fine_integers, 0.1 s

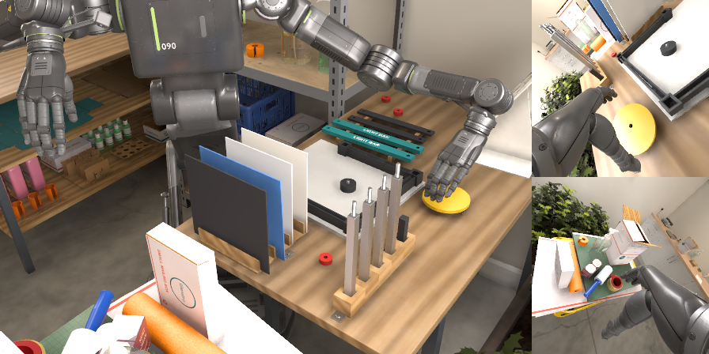R 539 -182 1161, 0 0 -100, 100 0 0, 96, tips 15 -12 123, 21 106 124, 4 106 125, -13 107 122, -28 104 102. L 374 600 863, 0 -1 -100, -59 81 -1, 96, tips 15 23 117, 21 -117 118, 4 -117 119, -12 -118 115, -27 -112 97. Base. Camera 1428 137 1629, -83 3 -56, 7 100 -5
53916,-18250,116095,22221,22186,36,9600,1502,-1208,12306,2110,10570,12422,396,10638,12530,-1254,10676,12160,-2816,10442,10219,37363,60018,86284,9726,-29863,109,9600,1490,2335,11717,2114,-11685,11759,375,-11732,11856,-1250,-11835,11457,-2719,-11161,9696,0,0,0

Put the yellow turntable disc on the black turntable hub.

53944,-18213,116089,22224,22193,43,9600,1492,-1200,12307,2112,10562,12425,393,10631,12533,-1256,10666,12164,-2816,10434,10224,37444,60021,84932,9860,-29831,-13,9600,1487,2313,11627,2109,-11658,11734,374,-11643,11842,-1260,-11857,11494,-2817,-11495,9381,3,-3,-3
